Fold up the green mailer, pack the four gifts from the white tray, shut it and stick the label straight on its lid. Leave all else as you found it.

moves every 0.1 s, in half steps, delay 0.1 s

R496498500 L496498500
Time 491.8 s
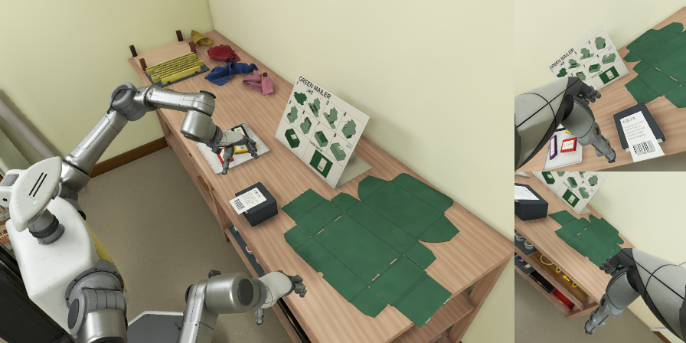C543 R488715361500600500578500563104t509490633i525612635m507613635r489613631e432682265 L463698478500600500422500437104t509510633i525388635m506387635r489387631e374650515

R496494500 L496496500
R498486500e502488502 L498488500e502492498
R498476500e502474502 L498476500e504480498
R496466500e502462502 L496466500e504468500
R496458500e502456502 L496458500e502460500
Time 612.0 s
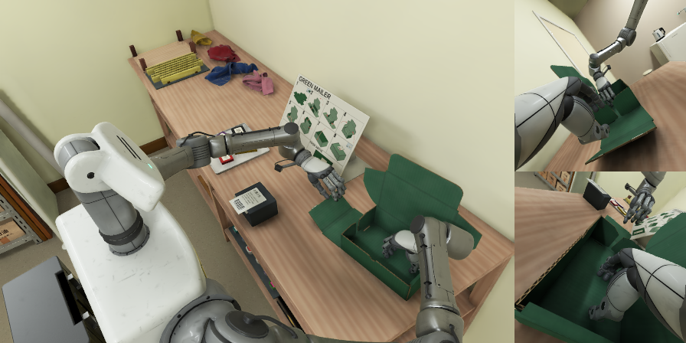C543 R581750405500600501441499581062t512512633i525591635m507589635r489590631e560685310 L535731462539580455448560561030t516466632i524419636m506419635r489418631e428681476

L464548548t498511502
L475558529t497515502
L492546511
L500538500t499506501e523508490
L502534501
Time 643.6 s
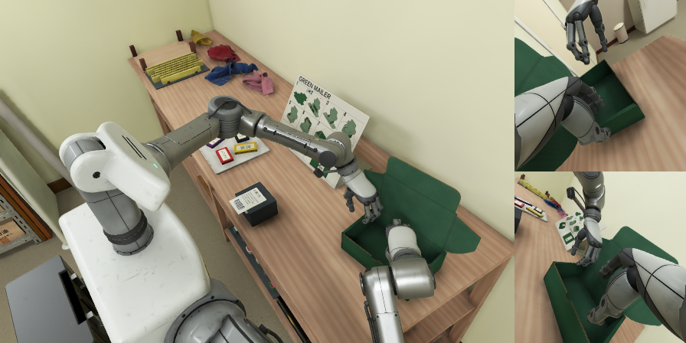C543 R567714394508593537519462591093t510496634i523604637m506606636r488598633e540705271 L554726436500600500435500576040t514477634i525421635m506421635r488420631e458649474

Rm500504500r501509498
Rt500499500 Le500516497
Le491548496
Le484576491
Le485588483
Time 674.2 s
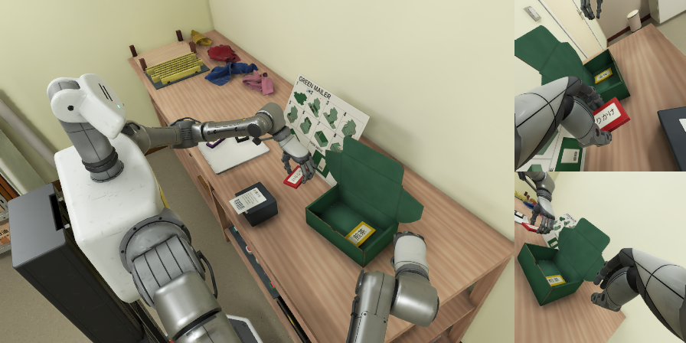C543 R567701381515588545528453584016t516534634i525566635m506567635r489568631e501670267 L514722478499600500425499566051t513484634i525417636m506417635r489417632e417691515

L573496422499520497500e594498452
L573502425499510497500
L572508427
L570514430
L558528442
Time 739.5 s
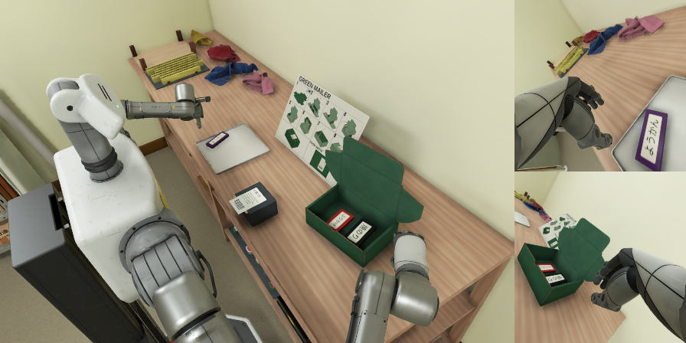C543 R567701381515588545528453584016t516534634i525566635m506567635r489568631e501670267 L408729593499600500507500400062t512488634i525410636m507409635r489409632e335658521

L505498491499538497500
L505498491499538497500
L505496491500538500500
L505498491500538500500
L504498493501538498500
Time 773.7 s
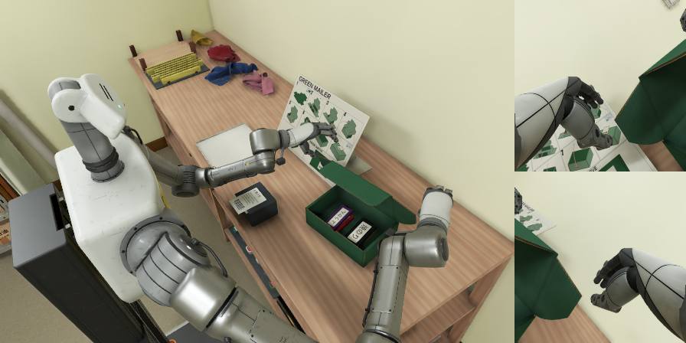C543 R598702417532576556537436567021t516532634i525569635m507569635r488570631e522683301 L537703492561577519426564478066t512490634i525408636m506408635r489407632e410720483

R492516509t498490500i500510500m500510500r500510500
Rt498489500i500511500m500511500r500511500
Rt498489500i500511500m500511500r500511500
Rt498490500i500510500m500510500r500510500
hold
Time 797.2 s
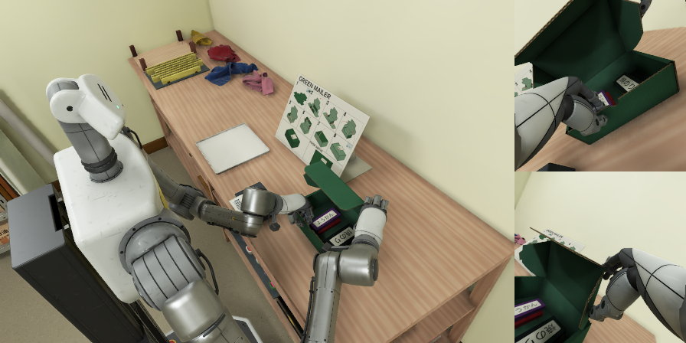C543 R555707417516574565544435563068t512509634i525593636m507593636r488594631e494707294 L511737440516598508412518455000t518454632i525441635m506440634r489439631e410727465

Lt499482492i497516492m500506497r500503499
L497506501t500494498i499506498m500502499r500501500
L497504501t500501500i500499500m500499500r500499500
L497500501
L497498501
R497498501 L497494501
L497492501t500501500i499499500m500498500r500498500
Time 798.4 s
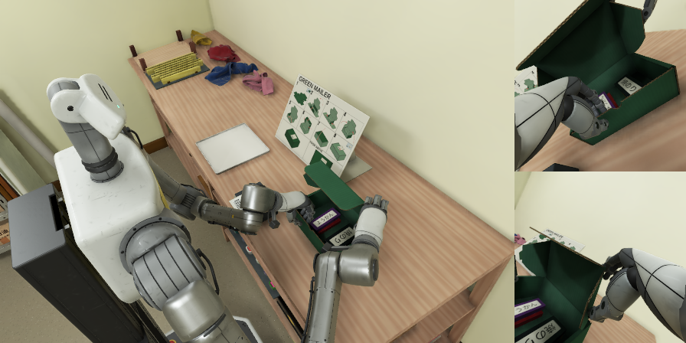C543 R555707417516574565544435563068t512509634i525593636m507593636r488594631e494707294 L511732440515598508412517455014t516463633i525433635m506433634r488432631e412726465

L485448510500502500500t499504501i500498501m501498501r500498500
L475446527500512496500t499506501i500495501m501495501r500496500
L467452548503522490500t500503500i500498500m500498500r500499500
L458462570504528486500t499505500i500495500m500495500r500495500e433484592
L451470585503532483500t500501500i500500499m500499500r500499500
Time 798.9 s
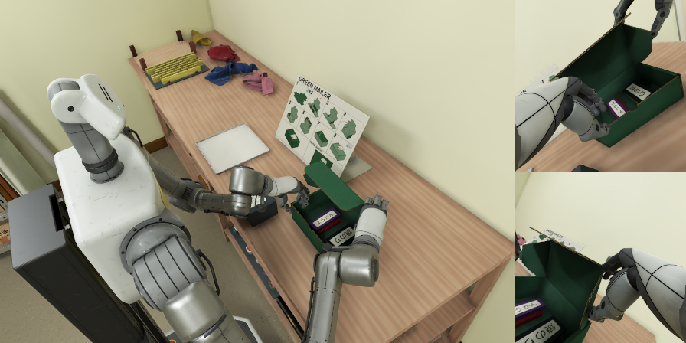C543 R555707417516574565544435563068t512509634i525593636m507593636r488594631e494707294 L505720449522597507408524468027t515471634i525428635m507427635r488428631e406724476

L450474591503536483500t499503500i500497500m500497500r500497500
L454474589503536483500i500499500m500499500
L472472581501532482500t499505500i500495500m500495500r500495500
L498474573496530479500t500502500i500499500m500499500r500499500
L533478562489526475500t499504500i500496500m500496500r500496500
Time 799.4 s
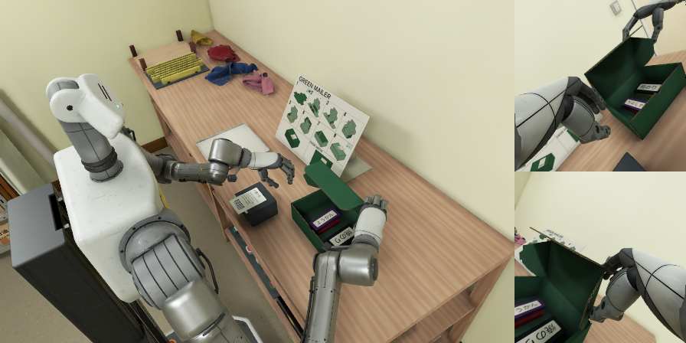C543 R554707417516574565543435563068t512509634i525593636m507593636r488594631e494707294 L497713470539592499408539497036t514475634i525424635m507423635r488423631e380711502

L560480555484520472500t500501500i500499500m500499500r500499500
L578480549481518470500t499504500i500495500m500495500r500495500
L581482544480518472500t500501500i500499500m500499500r500499500
L575484531483514474500t499504500i500496500m500496500r500496500
L563488512486510477500t499506500i500494500m500494500r500494500
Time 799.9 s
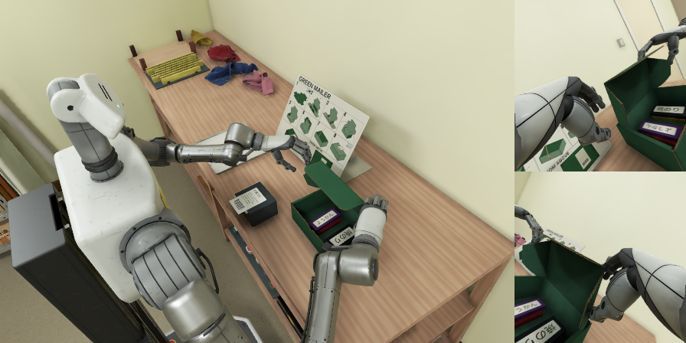C543 R555707417516574565544436563068t512509634i525593636m507593636r488594631e494707294 L516708482558579478420560505042t514478634i525420635m507419635r488419631e383703511

L549494485491506488500t498510500i500490500m500490500r500491500
L538496464t498511500i500489500m500489500r500489500
L530498455t499509500i500492500
L521500457
L511498469
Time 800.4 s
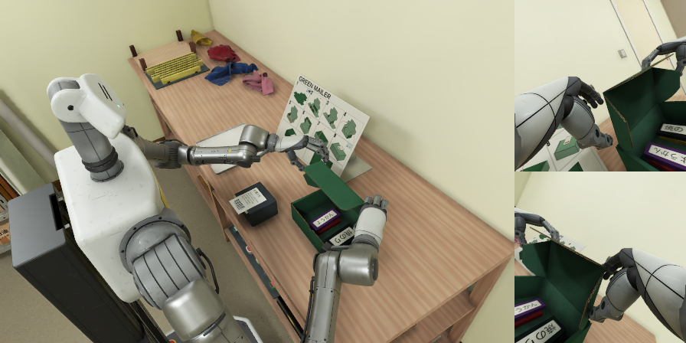C543 R555707417516574565544435563068t512509634i525593636m507593636r488594631e494707294 L527707474561575473423564504068t512491634i525407635m507406635r488407631e394708506

L504498486
L499498495
L498500499
hold
hold
R497498510500498500500t500499500i500501500m500501500r500501500 L503498490498502499500i500499500r500499500
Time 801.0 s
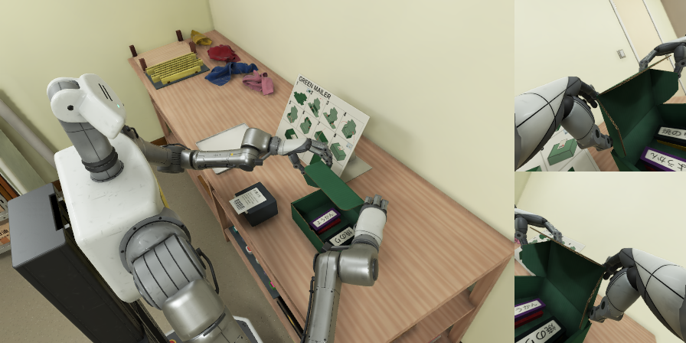C543 R555707417516574565544435563068t512509634i525593636m507593636r488594631e494707294 L528707472561575473423564504069t512492634i525407635m507406635r488406631e395709504

R494498517500496500500t500499500r501500500 L510500480498504499500
R492498521501494503500t500500499 L513502478497506501500
R491498518500492504500t500502500i500499500m500498500r500498500 L512502479496508502500t500499500i500502500m500502500r500502500
R490502517500490507500t500505500m500499500 L507502481493510503500t500497500m500501500
R489504514500488507500t501513500i500493500m500496499r499496500 L501504482492512505500t500488499i499507500m500504499r500504500
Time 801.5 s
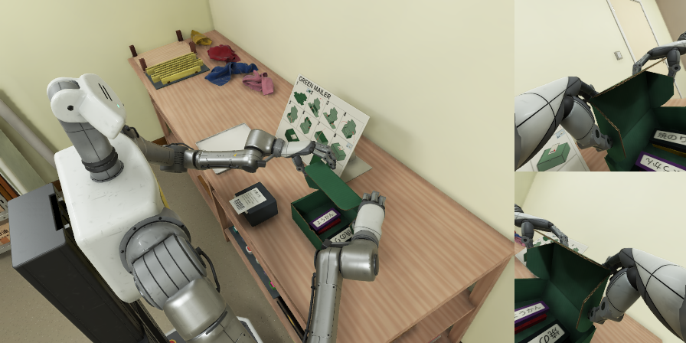C543 R553707421511575566542437565069t512508634i525593636m507593636r489593631e499705295 L530708467559574468423564506069t512492634i525407635m507407635r488407631e399707505

R486506508499486509500t501524498i499487499m500493499r500497500 L495506485492514505500t501476497i499513499m500507499
R485508498501484510500t502526497i499486499m500492499r500495500 L490508489492514505500t501482498i499510499m500506499r500505500
R484510492501486510500t500514498i500492499m500496500 L484510492494514506500t500487498i500510499m500507499r500505500
R480512490499488509500t499504499i500495499m500496500r500497500 L481512493494512506500t499497500i500504500m500504500
R478512489499490506500t499496501i500501500m500501500r500501500 L479512492494510506500t499502500i500499500m500499500r500499500
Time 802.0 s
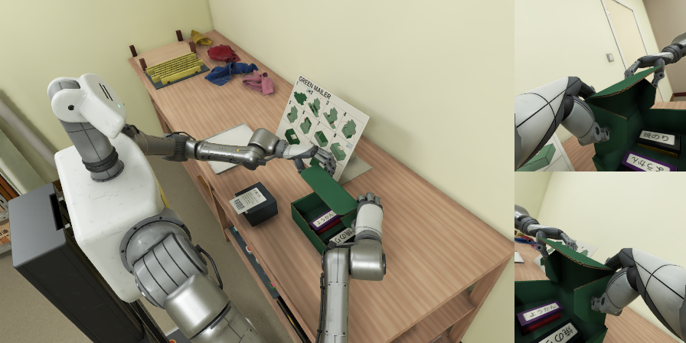C543 R549710422496575567539440570039t515529633i524582635m506585635r489588631e507693290 L528710464551575457421560512041t515475633i524418635m507415634r488413631e399698514

R478512489500492504500t499493501i500504501m500503500r500503500 L479512492495508504500t499504500i500496500m500496500r500496500
R485508493m500505500r500504500 L485508493t499504500i500495500m500495500r500495500
R494502499499498502500m500503500r500502500 Lm500498500r500498500
R497500501m500500501
Rt500499500m500498500r500498500 L497500501m500502500r500502500
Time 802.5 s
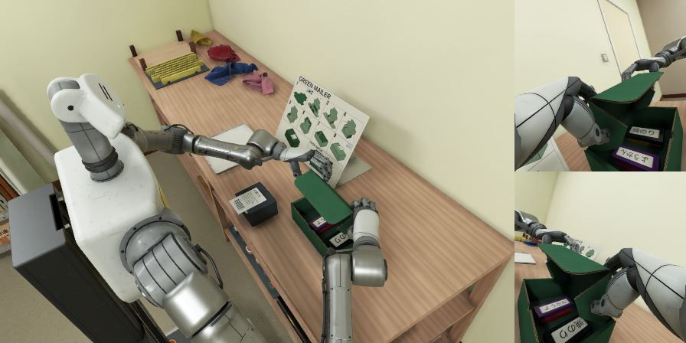C543 R546712420491575566537441572050t514521634i524586636m507588635r489591631e509689287 L525713462547575453420559514050t514479633i524415635m507412634r488409631e398696516

Ri500500499 Lr500503500
Rr500497500
hold
R495502497t500501500i500499500m500499500r500498500 L494502499t500498500i500501500m500501500r500502500
R487512494t500502500 L486512496
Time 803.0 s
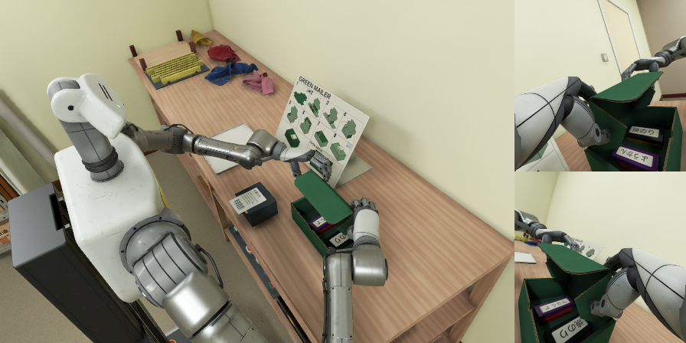C543 R546713420491575566537442572050t514520633i524587635m506586635r489588632e509689287 L525713462547575453420559514049t514480633i524414635m507414634r488412631e398696517

R482518491t500503500i500498500m500498500r500498500 L481518493t500497500i500502500m500502500
R480520490 L479520492r500501500
R481522489t500499500i501499500m500501500r500497500 L479522492t500502501i501500501m500499501r500502500
R483522490t499495501i501497501m500500501r500499500 L481522493t499505501i501502501m500500501r500501500
R488518493t499494501 L484518495t499506501
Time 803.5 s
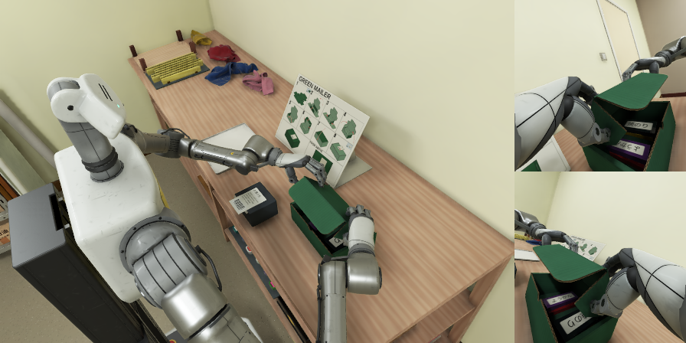C543 R542718417491575566537441572050t514520634i525587635m506586635r489585632e505692285 L520719461547575453420559514050t514480634i525414636m507414635r488415631e393699514

Ri500496500 Lt499505500i500503500
R496502500t500498500
Lt500501500i499503499
Ri500497500
Lt500498500r500502500
Rt500501500i499497500 L489486510t500499500i500501500r500501500
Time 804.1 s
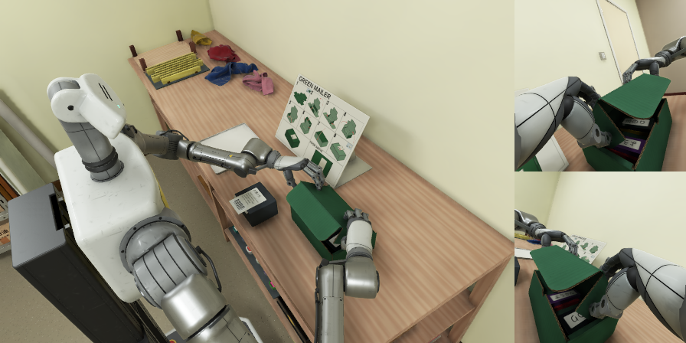C543 R541720417491575566537441572053t513515634i525585636m506585636r489585632e504692285 L519720461547575453420559514054t513485634i525416635m507415635r488415631e392699514

L473466530502498501500t500500499i501499501r500499500
Rt500502500 L459446534510492503500t500501500m500499500
Rt500502499 L452436518519486507500t499503500i500495500m500497500r500495500
Rt501503499 L454432503523482509500t500502500
L458432496523480509500t500501500m500497500
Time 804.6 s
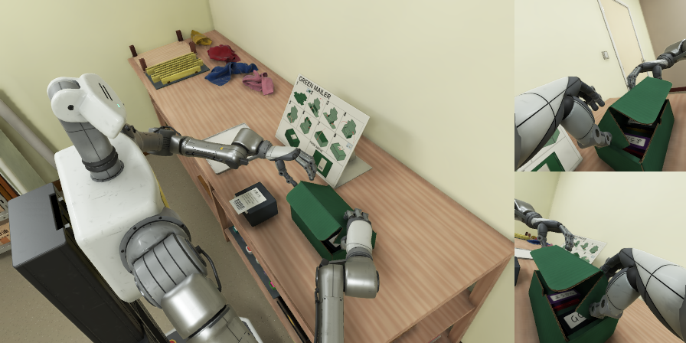C543 R541720417491575566537441572053t513516634i524584636m506585636r489585632e504692285 L511709466547580463417555513057t513486634i525413636m507414635r488413631e384698516

L466446494519484507500i500499500
Rt500502500i500497499 L480468495512490503500
L490484497
L496494500502498501500
hold
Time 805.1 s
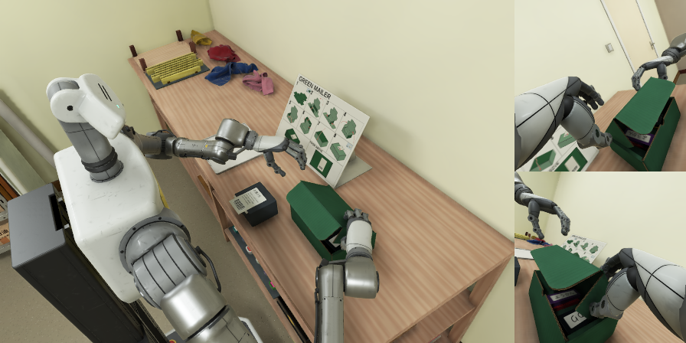C543 R541720417491575566537441572052t513517634i525585635m506585636r489585632e504692285 L505700466547585478414550511059t512487634i525411635m507411635r488411631e385699515

hold
hold
Rt500502501i500496500
hold
L499498497
Ri500496500
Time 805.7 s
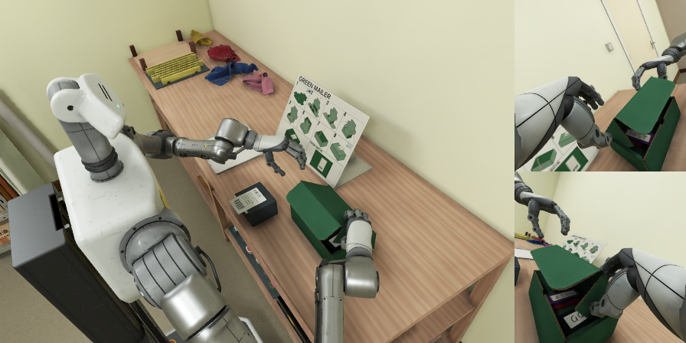C543 R541720417491575566537441572051t513518635i525585635m506585636r489585632e504692285 L506700466547586478414550510059t512487634i525411635m507411635r488411631e385699515

hold
hold
R504502498t500500499i500498500m500501500r500501500 L506502459510488503500t500501500m500499500
R509504496 L516506423518478509500i500499500r500499500e590564433
R515506495t500497499i499500500m500502500r500503500 L523506407520474510500e613564416
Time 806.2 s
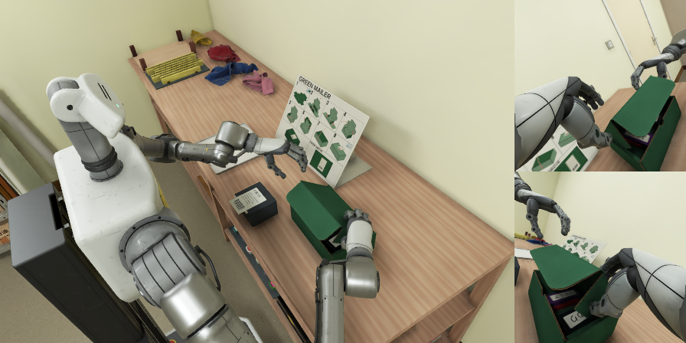C543 R542720417491575566537442572051t513517634i525585635m506585636r489586632e505691285 L507701459545588487412547507060t512487634i525411635m507411635r488411631e393706508

R515508495t500498500i500499500m500501500r500501500 L525508412518476509500t500501500m500499500e609548416
R511510497t499496500i500502500m500503500r500503500 L523510423513484506500r500499500e586534428
R508510502t500498500i500500499m500501500r500501500 L523514435e559520445
R509514505t499496500i500503500m500503500r500503500 L524516444e541516455
R508518507t500499500i499501500m500501500r500501500 L524518452e533514461
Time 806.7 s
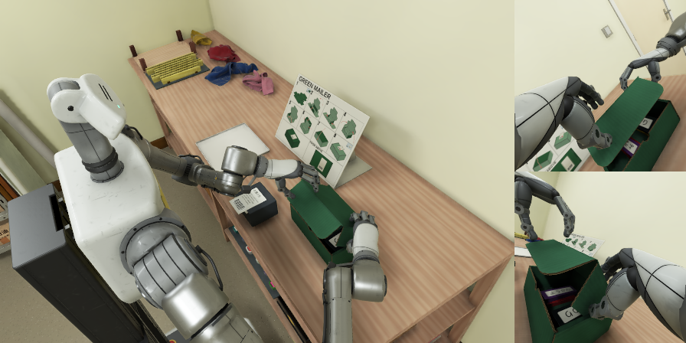C543 R546723416491575566537441572058t513513634i525588635m507588636r489588632e508688286 L514704441542591500409542500062t512488634i525410635m507410635r488409631e413715490

R510520506t500497500i499503500m500503499r500503500 L516510470
R509520508m500502500 L506506490
R505520508t499495501i500501500m500502500 L507516504
Rt498491501 L513530510
Rt498487501 L518534513
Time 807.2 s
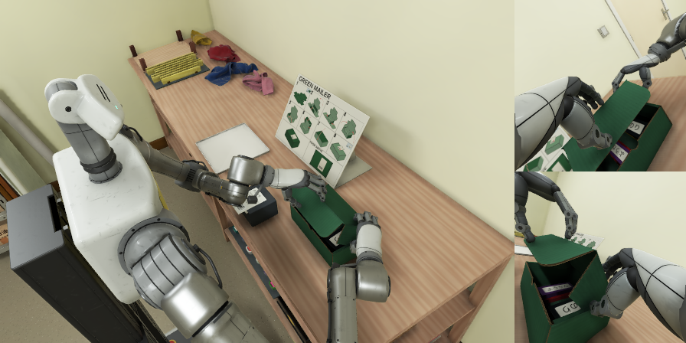C543 R548725417491575565537442572055t514521633i525593635m507591635r489591632e511687287 L518709437542591500409542500062t512489634i525410635m507410635r488409631e415716487

Rt497484501 L521534512
Rt497482501i500499500 L522532513t500499500
Rt497480500 L518530513t500498500i499500500m500501500r500501500
Rt496478500 L511532509499500502500t501492500i500504500m500502500r500505500
Rt496477500 L504534505500500504500t500494500i500503500r500504500
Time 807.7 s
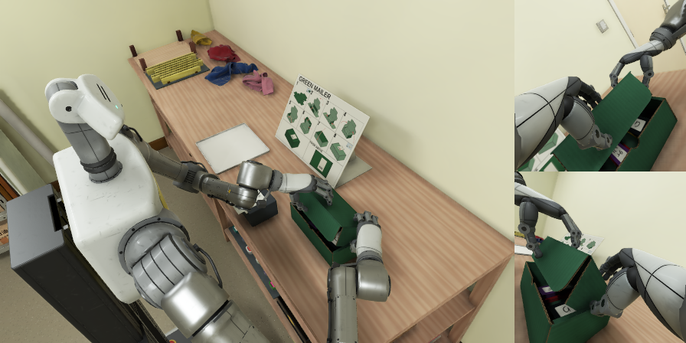C543 R548725417491575565537442572055t514520633i525591635m507591635r489591632e511687287 L522717440542591500409542500062t512488634i525409635m507411635r488411631e413717486

Rt496475499 L500536500499500509500t500499500i500501500m500499500r500501500
R498510499t496474499 L498536496500500516500t500501500m500499500r500497500e512494503
R500490484500502500500t495470498i500502500m500502500r500503500 L492530493501498522500t500502500i500501500r500496500e521490503
R503466467498502499500t496471497i500501500m500501500r500502500 L485522493500496523500e523492500
R500444453492508490500t499492499r500501500 L476516493499494521500i501500500m500499500r500498500
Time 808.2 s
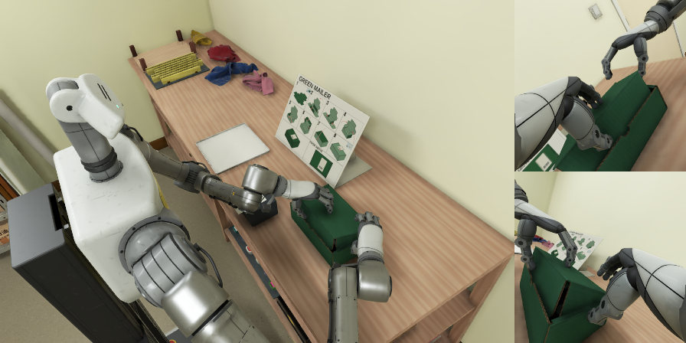C543 R549722414491576565538442572083t509493633i525592635m507592635r489593632e510684284 L521725439529596500404529498066t512491634i525408635m507409635r488410631e415717486

R497434442481516481500t500502500i500499500m500499500r500499500 L469510493500492516500t500501500i500498500m500498500r500497500
R493434435476522478500t502510502 L467510492501492514500t499504500i500496500m500497500r500496500
R492434432476522478500t502511501i500498500m500498500r500498500 L474516493500494516500i500496500m500498500
R495436431476522478500t502513501 L481520496499498513500i500497500r500498500
R497442435477520479500i500499500m500499500 L489520496499500509500i500499500
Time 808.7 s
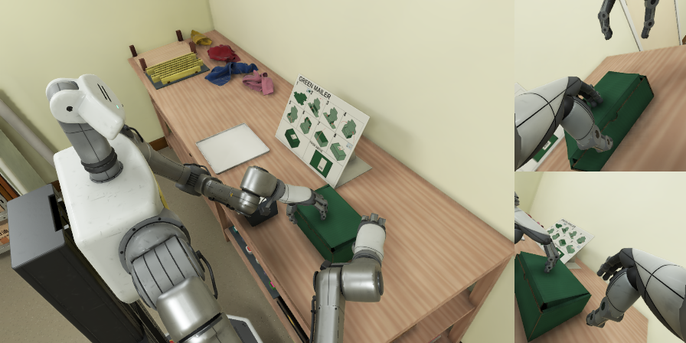C543 R550706396515586548541450576070t511504634i525591635m507590635r489591632e496688274 L514729437516599501402516493074t511494634i525404635m507403635r488406631e416718483

R496462460485512486500t500508501i500494500m500497500 L490514497i500501500
R497484486t500501500i500499500m500499500 L494508499m500503500
Rt500502500m500501500
Rt500506500i500499500m500499500 Li500501500m500504500
Rt501517498i500491499m500496499 Lm500504500
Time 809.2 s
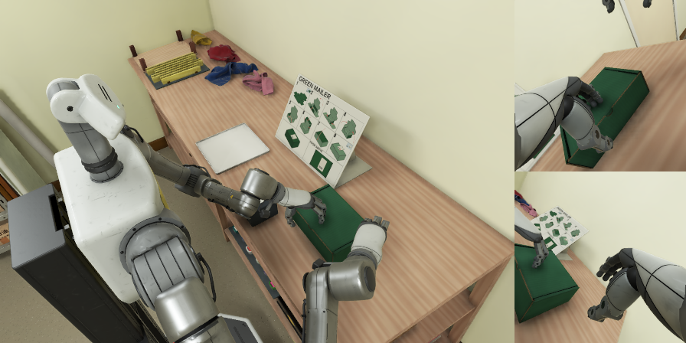C543 R550702391523588541543453577062t512511634i525589635m507590635r489591632e494686271 L514732436514599501401514493074t511494634i525405635m507404635r488405631e415718483

Rt500501500i500501500m500501500 Lm500504500
R496500502498498499500t500497500i500503500m500501500r500499500 L496496500t500501500i500498500m500502500r500497500
R502504508490488501500 L495476501m500501500
R509510512484478504500t500498500i500501500m500499500r500498500 L493452503i500499500m500499500r500499500
R515512514478472505500 L482444510501496494500m500498500
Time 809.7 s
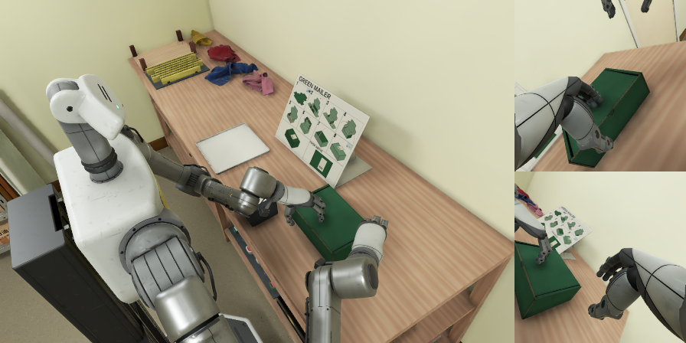C543 R551703392518591538537458583059t512513634i525589635m507589635r489590632e501679271 L513727437514599501401514493074t511495634i525403635m507406635r488403631e417718483

R515514514478470505500t500501500i500499500e576404518 L465452516503492488500t500498500i500502500m500501500
R515510514478470505500t500504500i500498500m500499500r500499500e571412526 L441460525503486479500t500497500m500501500r500503500
R513508513478470505500t500501500i500499500m500499500r500499500 L425468532505482473500t501488500i499507500m500504500r500506500
R513508513478472505500t500504500i500498500m500499500r500498500 L416474536507480469500t500498500i500503500m500502500r500503500e400520507
R512512514478472505500t500508499i500495500m500497500r500498500 L414478534507480469500t501497500i500505500m500505500r500504500e392516505
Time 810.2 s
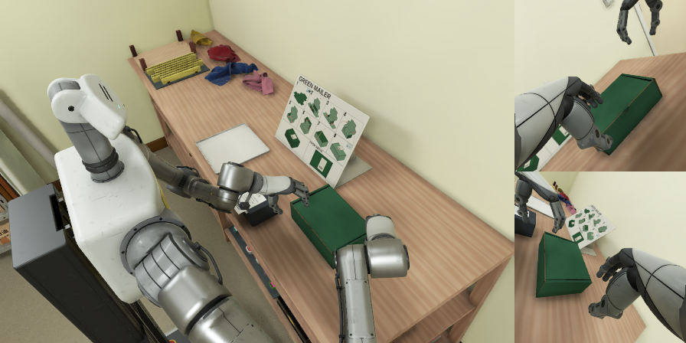C543 R555708395506597522514478596055t513516634i525587635m507587635r489588632e518658278 L499717444533594507408534482063t512487634i525409635m507408635r488408631e401721485

R514514515478470505500t500501500i500499500m500499500r500498500 L411482531506482471500t500498500i500502500m500501500r500504500e383512497
R512512514481472505500t500498500m500499500 L407490526507482474500t501487499i500507500m500503500r500506500e372508491
R505504510487482502500 L400498519510484476500t500498500i500502500m500502500r500502500e365498488
R497500505495494501500 L396504514509486477500t500498500i500504500m500505500r500503500e357486489
L398508511510488480500t500501500i500501500m500501500r500503500e361476491
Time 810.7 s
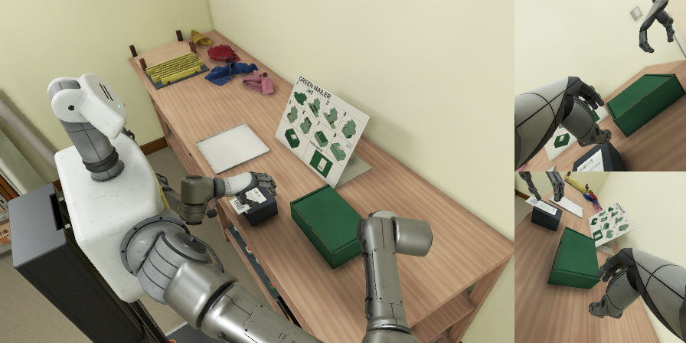C543 R557711397500600509496491600053t513516634i525586635m506586635r489586632e526655288 L476714450552583519422556471054t513483634i525413635m507412635r488413631e367722483

L430508504506492487500t500491499i500505500m500501500e405478494
L471506501503498495500t500500501i500501500m500501500r500501500
R502500501 Lt500496500i500503500m500502500
Lt499504500i500499500m500503500
hold
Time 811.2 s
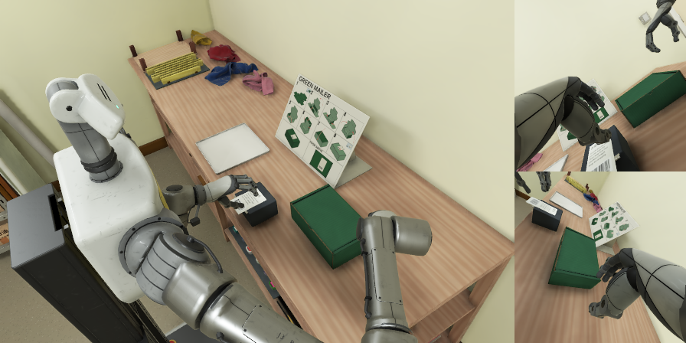C543 R557711397499600509496491600053t513516634i525586635m506586635r489586632e526655288 L468715451556579524426561471047t514479634i525417635m507415635r488415631e355719483

L494498499m500501500
hold
R496496500 L496498500
L495498501
hold
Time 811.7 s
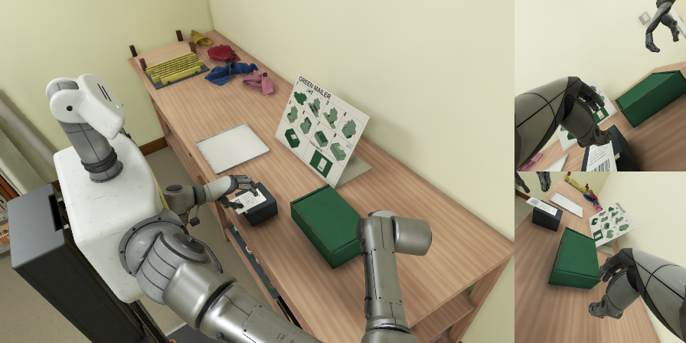C543 R557710397499600509496491600053t513516634i525586635m506586635r489586632e526655288 L467715451556579524426561471050t513482634i525416635m507416635r488415631e354719482

hold
hold
L498500499e488508477
Le464518432
Le451524396
Le450520381
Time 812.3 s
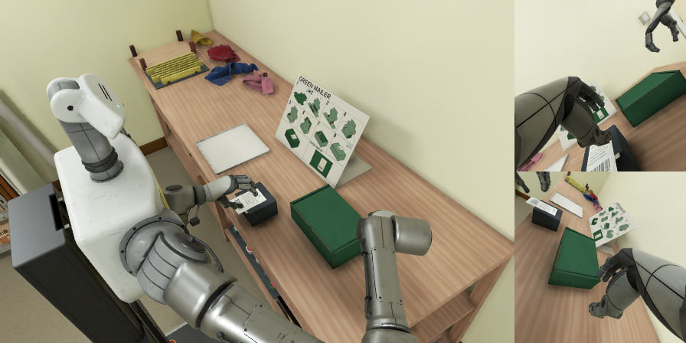C543 R557711397499600509496491600053t513516634i525586635m506586635r489586632e526655288 L467715451556580523426560471050t513482634i525416635m507416635r488415631e348722470

Le459516375
Le466510370
Le476504369
R497498501 Le485498370
L495500501499498497500t500499500i500501500m500501500r500502500e489490374
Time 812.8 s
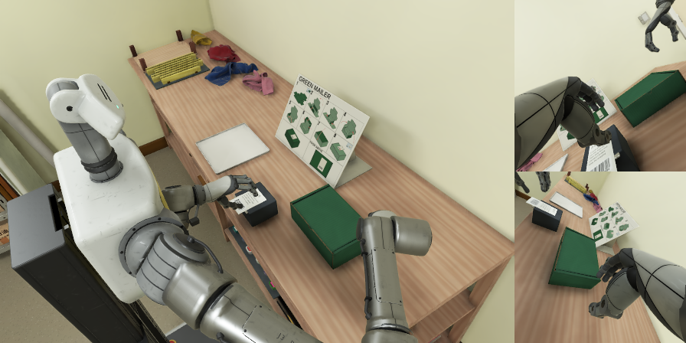C543 R557710397499600509496491600053t513516634i525586635m506586635r489586632e526655288 L467715451556580523426560471050t513482634i525416635m507416635r488415631e340724437

L476506513504492489500t501496500i500505500m500505500r500505500e463470391
L456512527510484480500t500498500i500501500m500501500r500504500e434450411
L451516524508486479500t501487498i500507499m500503499e437446427
L459514517506490483500t500499500i500501500m500501500e459452421
L465516512506492487500t500494500i500504500m500503500e476458427
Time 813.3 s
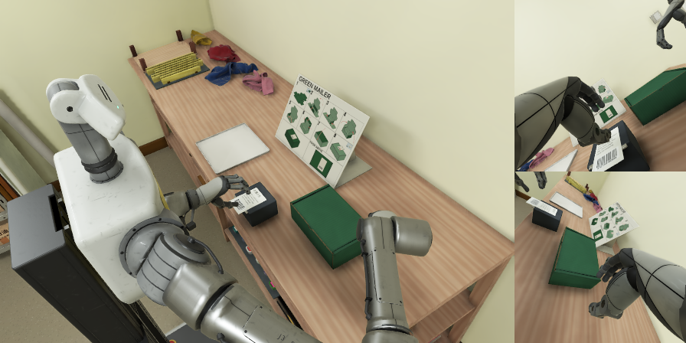C543 R557710397499600509496491600053t513516634i525586635m506586635r489586632e526655288 L459717456562571532436570468039t514475633i525421635m507419635r488419631e328713413

L468520506504492489500t499504501i500499501m500500501r500501500e464470490
L463530503507496485500t500500501i500502500m500502500r500503500e434482610
L452536506511500478500t500498500i500502500e425480695
L446540507512502477500t500499500i500502500r500501500e446474687
L452542502511502478500t500498500i500503500m500504500r500503500e475478627
